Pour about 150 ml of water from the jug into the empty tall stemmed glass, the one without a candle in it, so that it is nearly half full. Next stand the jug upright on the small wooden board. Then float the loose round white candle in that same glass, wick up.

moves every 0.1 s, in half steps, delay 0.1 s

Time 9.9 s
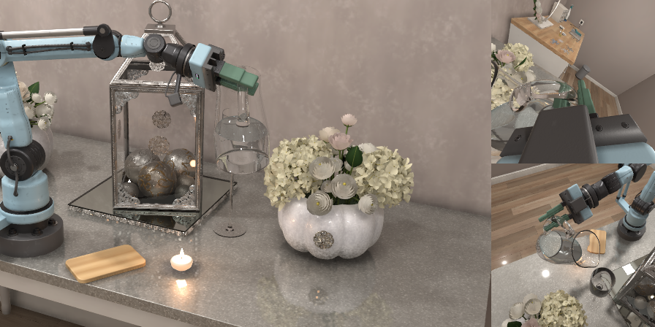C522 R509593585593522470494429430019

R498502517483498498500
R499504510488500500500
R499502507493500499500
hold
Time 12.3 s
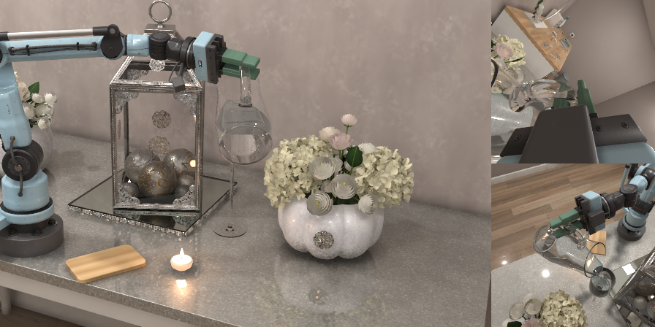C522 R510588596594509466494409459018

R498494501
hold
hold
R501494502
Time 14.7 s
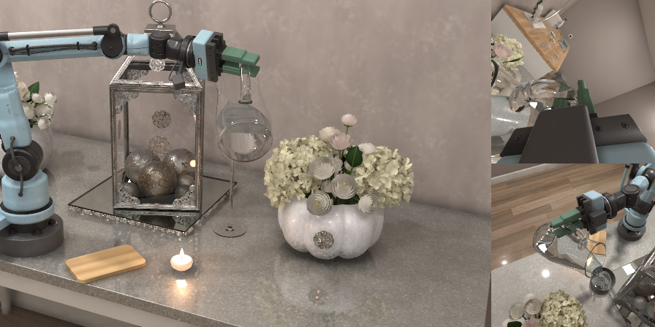C522 R510587597594507466493408462018

hold
hold
R499494503
R499494503496500500500
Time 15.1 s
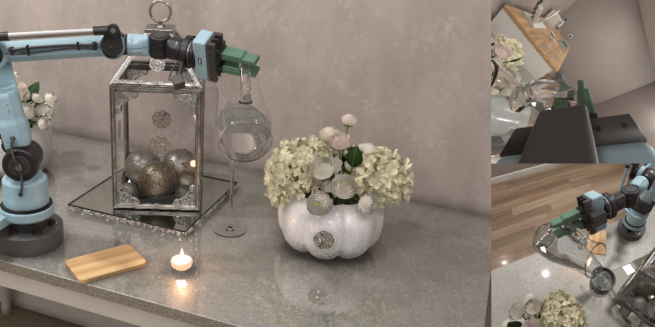C522 R510587597594507466493408462018

hold
hold
R500494500
hold
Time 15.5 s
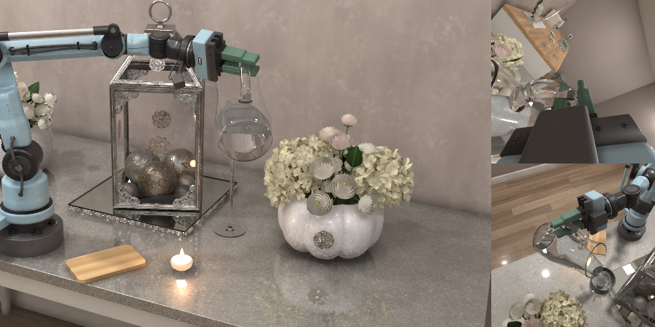C522 R510586598594507466493407463018

R498494501497500499500
R498494501
hold
R501494502
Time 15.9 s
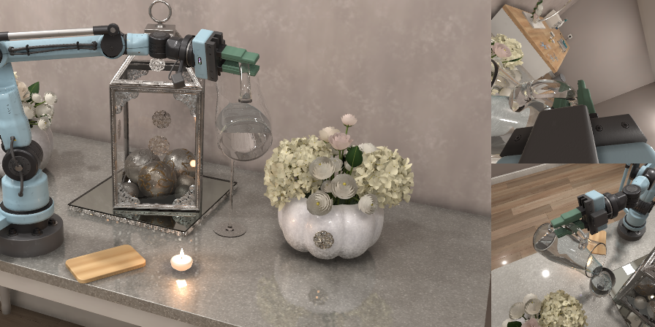C522 R510586598594507466493407464018

hold
R500496500
R500498496500500500500
R501506490505500502500
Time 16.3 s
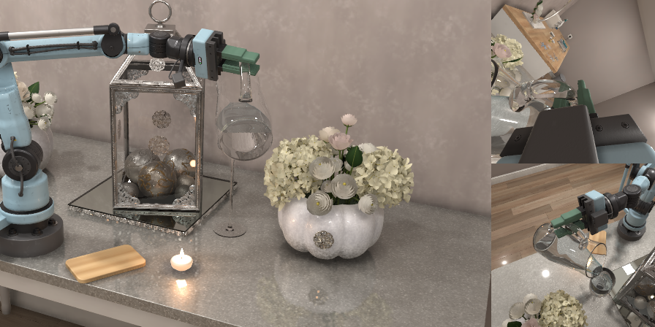C522 R510586598594507466493407463018

R502512483513500502500
R502518478519500501500
R501518474522500502500
R502518471520500503500
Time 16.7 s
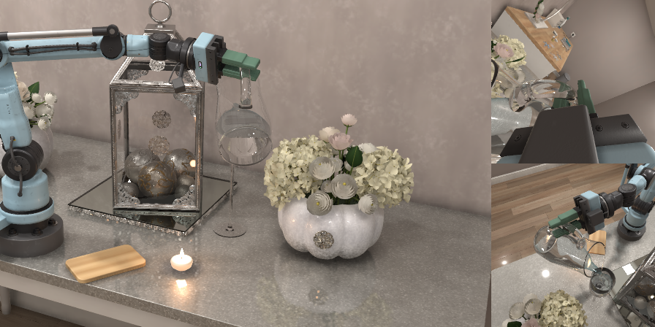C522 R510589595594511466494411455018

R503514473520500503500
R503508480514500501500
R499504487510500501500
R499500494505500502500
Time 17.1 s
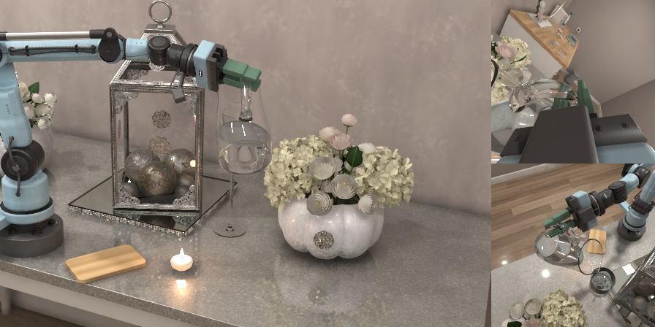C522 R511593590593517468496418443018

hold
hold
R500494500502500499500
hold
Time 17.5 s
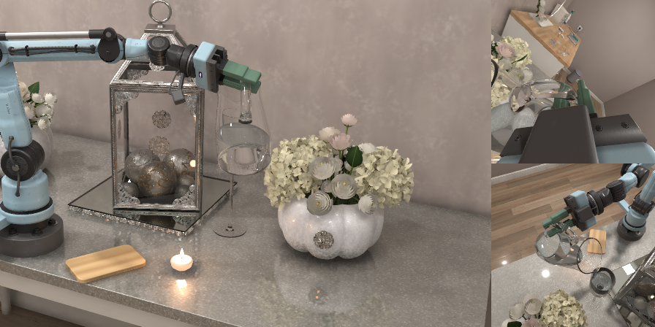C522 R511593589593518469496419442018

R499494498503500501500
R498492497505502502500
R495490491510502501500
R491490484516504500500
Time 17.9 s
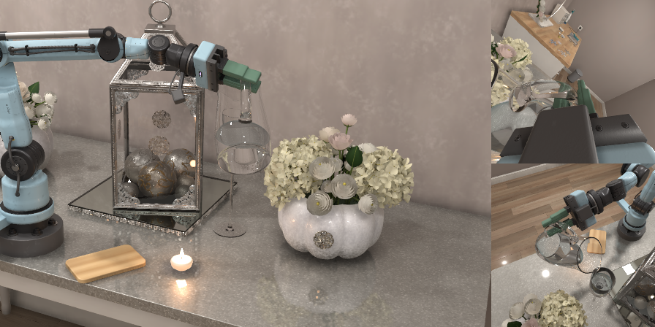C522 R511593589593519469496420440018

R483498478522506502500
R476512470528508500500
R467532466531506501500
R458554462535506501500
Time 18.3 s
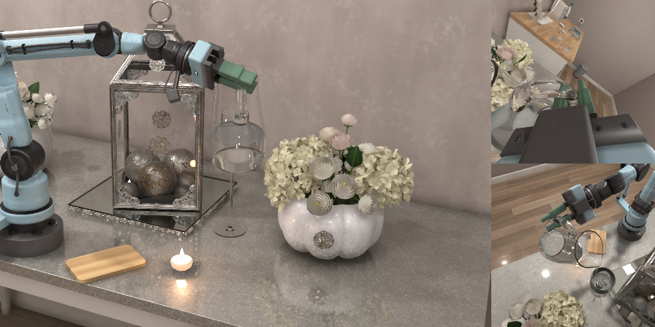C522 R508594585592525469495429430018

R450574464536504503500
R445586467539504503500
R440588474539500503500
R435586479539498503500
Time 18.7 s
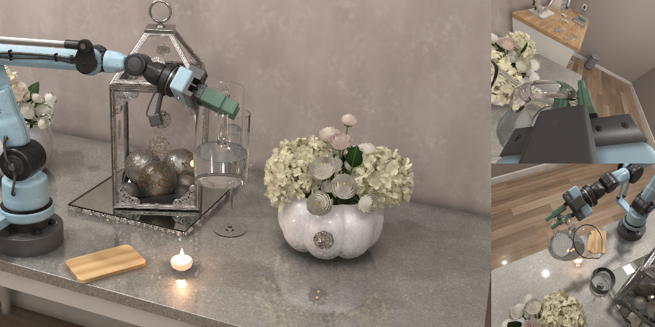C522 R499608577591532473494447416018

R435582486539496503500
R432582490541492504500
R427580493541488504500
R424574495540484505500
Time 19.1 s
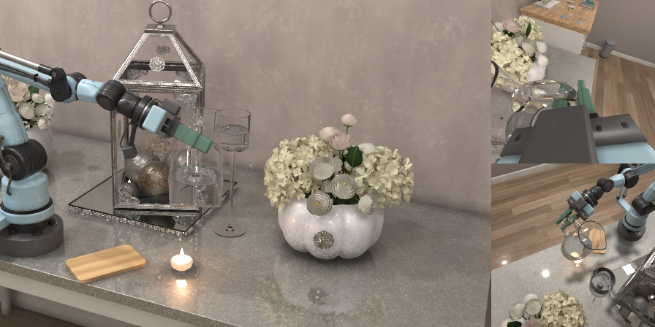C522 R486626573590540484498468405019

R424570495538480506500
R422566491538478506500
R421560487536476507500
R419556484535474510500
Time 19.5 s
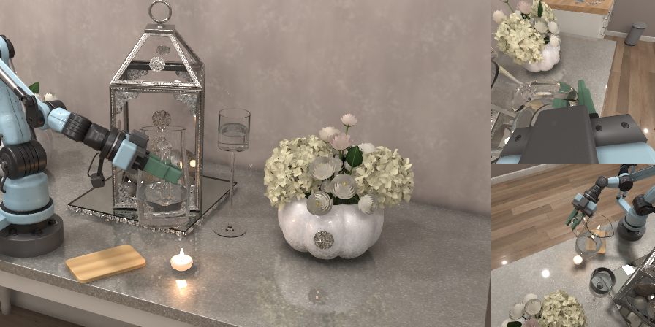C522 R470642572589544506512489401019

R421554483534472511500
R428552483532474512500
R441548485530478513500
R455540489527484512500
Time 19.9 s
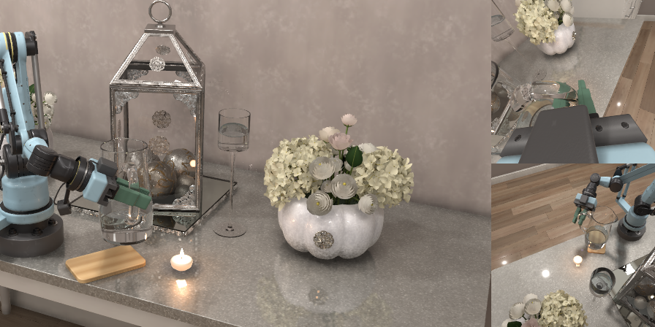C522 R455654568584546529529507405020

R471530493523490512500
R485520497519494510500
R494510501
hold
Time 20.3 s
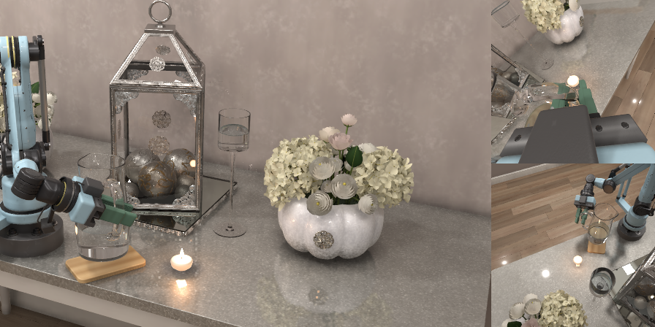C522 R449661566579546540537517409022

R498498501510500506500
hold
hold
R498500501510500506500
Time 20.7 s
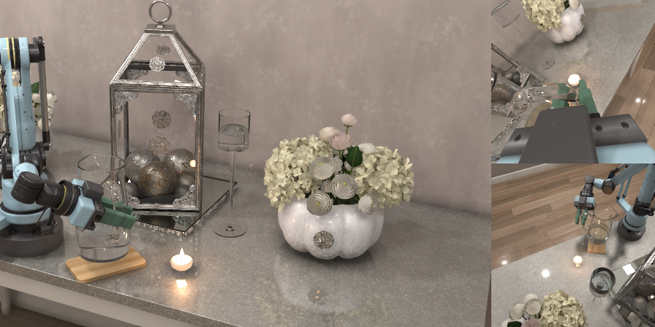C522 R448662566579546542537520409022

R501506502
R501514502510500506500
R501520502508500502500
R498522501
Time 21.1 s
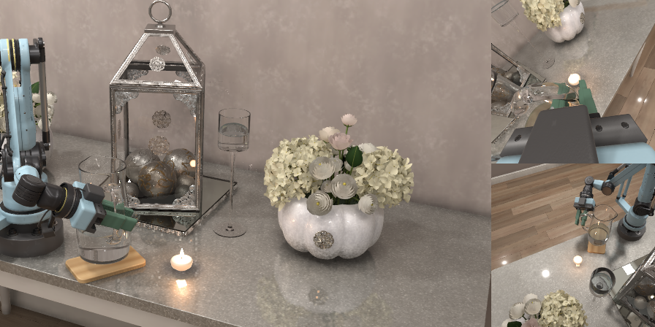C522 R449664566578546542537521409022

R498518501
R498512501
R498504501
R497500499
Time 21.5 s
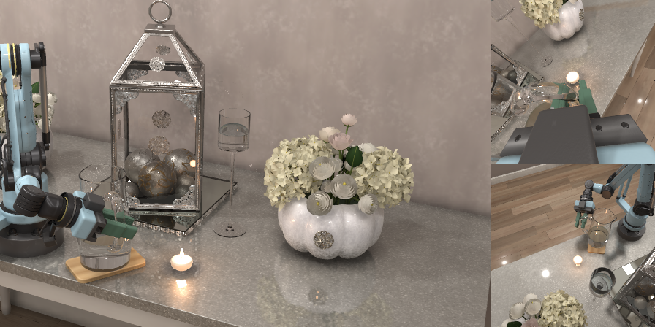C522 R449669566579545542537520409022

hold
hold
hold
R501502502501500502530
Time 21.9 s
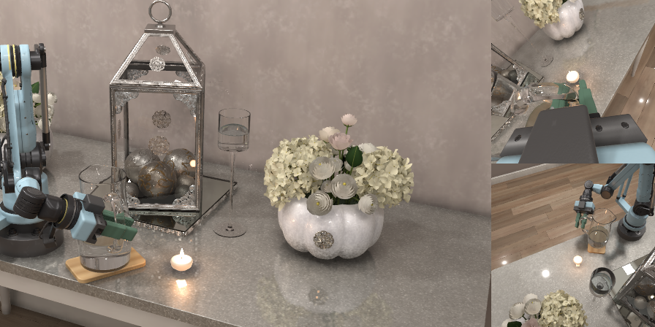C522 R449669566579545543537521410022

hold
hold
hold
hold
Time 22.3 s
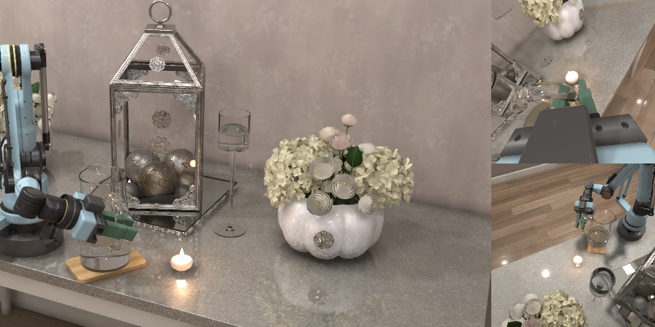C522 R449669566579545542537520409021

hold
hold
hold
R496498498499500503500
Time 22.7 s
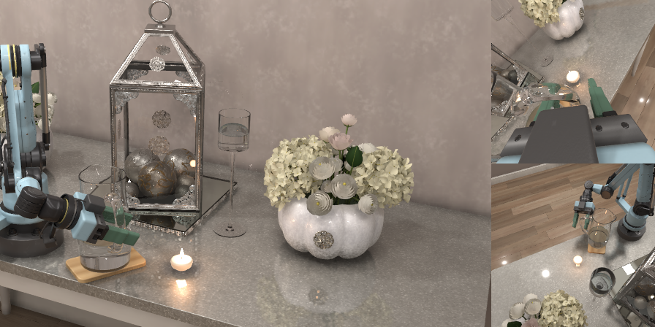C522 R449669567578545543537522410052

R489494493495500507500
R474486487492500514500
R460478479488500523500
R450472473484500529500
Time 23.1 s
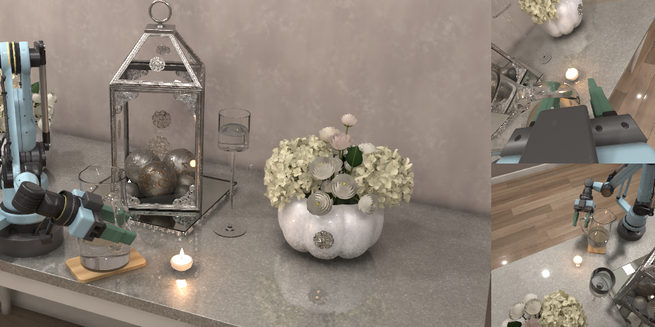C522 R447668565576550542536521409052

R448470472484500532500
R451472475484500528500
R464480481489500520500
R481488490493500513500
